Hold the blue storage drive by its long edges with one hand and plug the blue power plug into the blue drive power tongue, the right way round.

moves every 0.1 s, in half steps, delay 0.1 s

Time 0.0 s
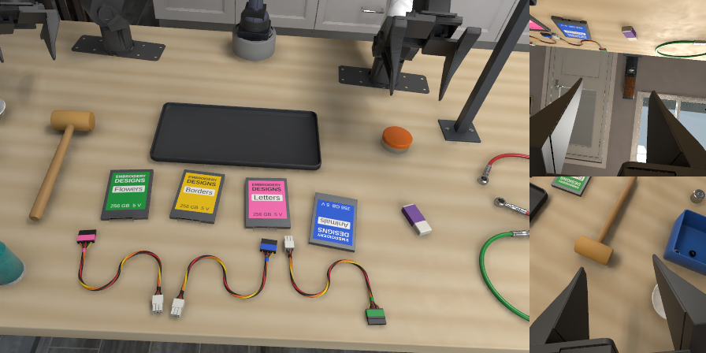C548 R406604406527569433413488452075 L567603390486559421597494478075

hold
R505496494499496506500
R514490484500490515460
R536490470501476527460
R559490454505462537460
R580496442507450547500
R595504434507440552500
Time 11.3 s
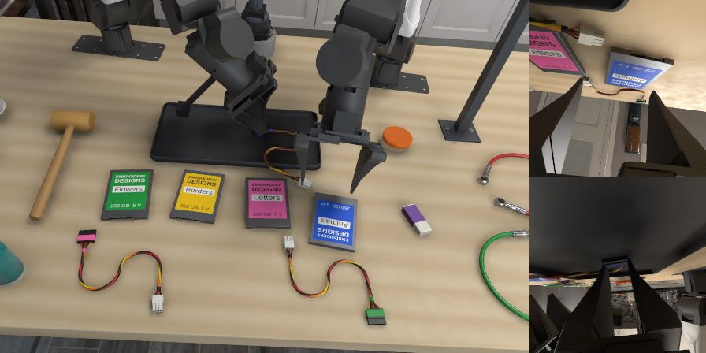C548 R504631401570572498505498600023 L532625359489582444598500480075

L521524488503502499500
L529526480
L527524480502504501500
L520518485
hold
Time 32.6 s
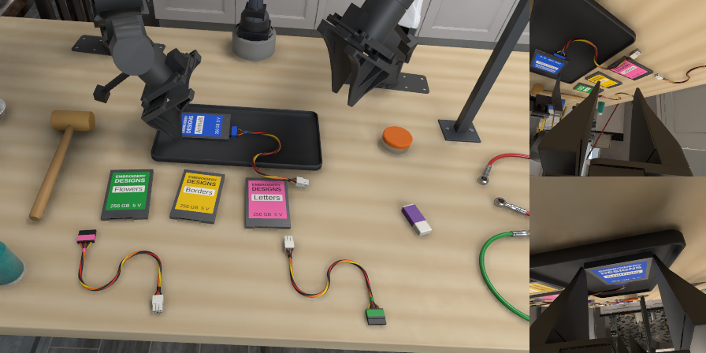C548 R467631402558581502509491599075 L537603389452584474547500412039

R499474493496500498500
R495452491
R490430489
R480416486492508498500
R469412490493516501500
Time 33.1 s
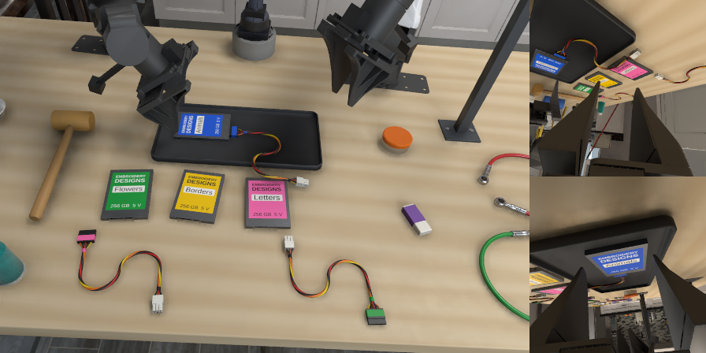C548 R466625402558581502509491599075 L537603389452584474547500412039

R456422500496530505500
R447436504498544508500
R441444499497556507500
R441446490490562507500
R439452494490564507500
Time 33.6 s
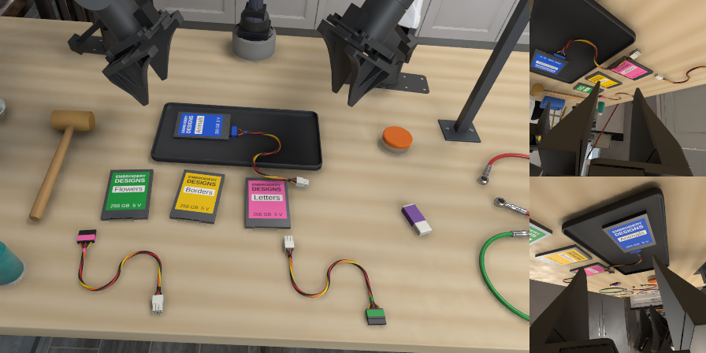C548 R456611401554583484536495593075 L537603389452584474547500412039

R443462500492558507500
R453470502496548505500
R464476501498534504500
R477486502499520502500
hold
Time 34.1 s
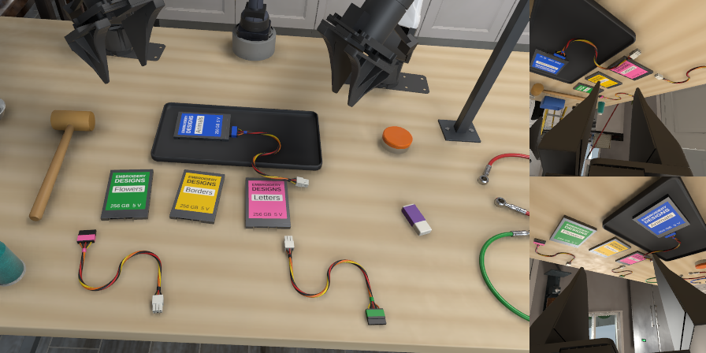C548 R447603400542583463566500575075 L537603389452584474547500412039

hold
hold
hold
R495496502
hold
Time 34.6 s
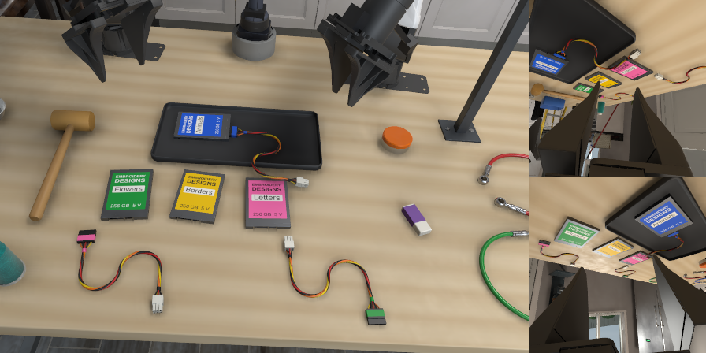C548 R446603400541583462567501574075 L537603389452584474547500412039

hold
hold
hold
hold
hold
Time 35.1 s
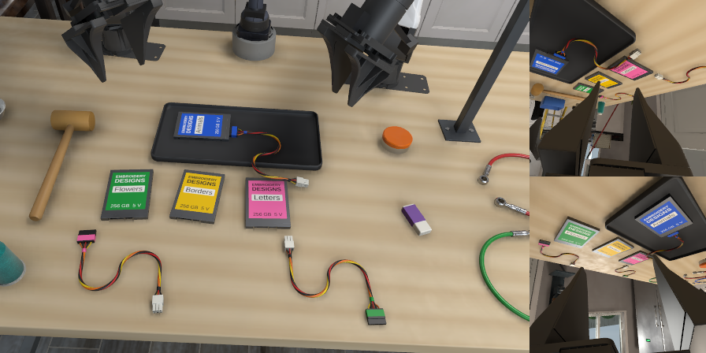C548 R446603400541583462567501574075 L537603389452584474547500412039

done
